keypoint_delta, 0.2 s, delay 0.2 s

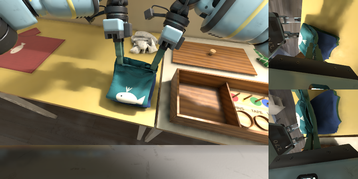R 71 262 264, -35 85 -39, 19 47 86, 5. L -50 260 291, 3 87 -48, 19 47 86, 6. Base. Head 0 58. Camera 394, 0 85 53, 100 0 0

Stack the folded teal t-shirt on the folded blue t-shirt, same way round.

R504527517499499498497495489 L505528517499499497497493491
